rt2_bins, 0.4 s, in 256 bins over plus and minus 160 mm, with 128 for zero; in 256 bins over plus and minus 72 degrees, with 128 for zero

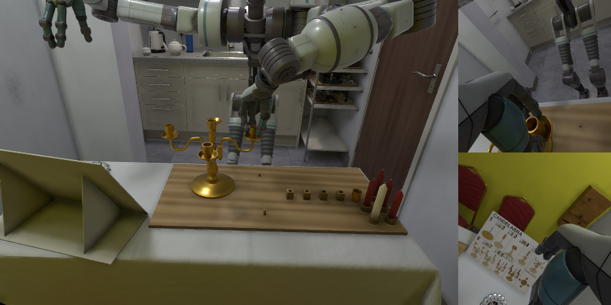R 605 -509 483, 0 0 -100, 100 0 0, 119, tips 21 -14 152, 30 130 154, 6 130 155. L 605 52 233, 2 -1 -100, 79 61 1, 29, tips 21 -33 153, 34 -83 154, 9 -83 154. Base. Camera 1419 96 565, -88 -14 -46, -16 99 1

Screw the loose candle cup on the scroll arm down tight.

0 128 128 128 128 128 128 0 128 128 128 128 128 128 128 128 128 128 128 128 127 130 200 192 128 128 128 128 128 128 128 128 128 128 128 128
